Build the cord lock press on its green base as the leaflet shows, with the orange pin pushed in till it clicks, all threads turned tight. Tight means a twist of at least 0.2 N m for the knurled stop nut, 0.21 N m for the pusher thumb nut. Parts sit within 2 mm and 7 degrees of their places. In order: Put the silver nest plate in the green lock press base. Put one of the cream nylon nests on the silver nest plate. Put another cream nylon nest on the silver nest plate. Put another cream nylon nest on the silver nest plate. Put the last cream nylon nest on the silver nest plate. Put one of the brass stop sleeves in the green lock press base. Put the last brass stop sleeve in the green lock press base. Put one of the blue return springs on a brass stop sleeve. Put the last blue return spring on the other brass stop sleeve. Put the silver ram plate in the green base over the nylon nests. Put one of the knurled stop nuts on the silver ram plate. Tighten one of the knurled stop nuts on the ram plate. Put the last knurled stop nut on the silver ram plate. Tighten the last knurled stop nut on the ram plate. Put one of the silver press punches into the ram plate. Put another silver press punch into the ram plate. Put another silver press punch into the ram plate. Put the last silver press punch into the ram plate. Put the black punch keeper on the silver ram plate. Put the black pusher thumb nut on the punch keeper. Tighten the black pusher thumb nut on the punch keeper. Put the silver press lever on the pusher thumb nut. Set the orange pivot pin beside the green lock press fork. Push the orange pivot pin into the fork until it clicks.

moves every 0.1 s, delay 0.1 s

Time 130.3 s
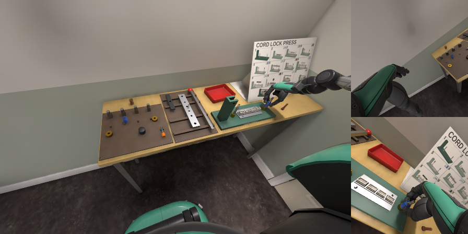C551 R624603360500600499474501596012t515532625i524560626m507558626r490542561l478540555e624525259 L395525270500600501529501404096t515512623i521394624m504394625r487393622l472396602e381524179 E482542

Rt500498500i500503500m500502500
Rt500496500i500504500m500504500
Rt500493500i500508500m500510500r500500502l500500502
Rt500495500i500505500r500498503l501499503
Ri500503500r500498503
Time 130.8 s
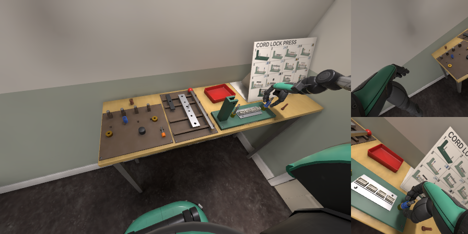C551 R624603360500600499474501596023t514527625i524566626m507564626r490542561l478540555e624525259 L395525270500600501529501404096t515512623i521394624m504394625r487393622l472396602e381524179 E482542

Rr500499503l500499502
Rm499500499l500500502
Rt501500500
R500492500
R500480500r500500501
R499466499
